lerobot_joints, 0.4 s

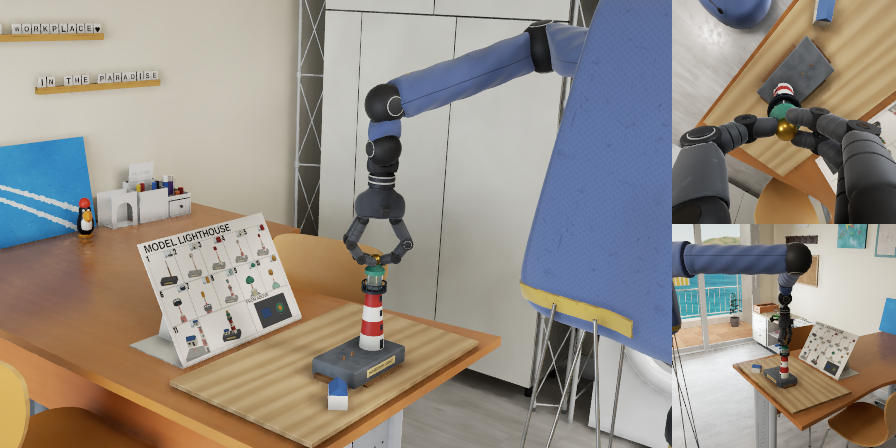R joints 94 37 -109 109 -72 -3 116, 703 -164 255, 1 1 -100, 70 71 1, 11, tips 0 -18 158, 15 11 159, -15 19 160. Torso joints 859. Base. Camera -431 1226 834, 65 -71 -26, -73 -68 4
{"j1.pos": 93.9, "j2.pos": 36.6, "j3.pos": -109.3, "j4.pos": 109.1, "j5.pos": -72.2, "j6.pos": -2.9, "j7.pos": 116.0, "grip.pos": 7, "thumb_x.pos": 0.0, "thumb_y.pos": -18.2, "thumb_z.pos": 157.8, "index_x.pos": 15.2, "index_y.pos": 11.0, "index_z.pos": 158.6, "middle_x.pos": -15.2, "middle_y.pos": 19.0, "middle_z.pos": 159.9, "t1.pos": 858.6, "forward.pos": 0.0, "left.pos": 0.0, "turn_left.pos": 0.0}

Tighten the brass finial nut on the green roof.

{"j1.pos": 91.8, "j2.pos": 37.1, "j3.pos": -106.2, "j4.pos": 108.7, "j5.pos": -74.9, "j6.pos": -3.9, "j7.pos": 158.0, "grip.pos": 0, "thumb_x.pos": 0.0, "thumb_y.pos": -6.1, "thumb_z.pos": 151.3, "index_x.pos": 15.2, "index_y.pos": 7.8, "index_z.pos": 156.6, "middle_x.pos": -15.2, "middle_y.pos": 2.4, "middle_z.pos": 152.5, "t1.pos": 857.9, "forward.pos": 0.0, "left.pos": -0.1, "turn_left.pos": 0.0}
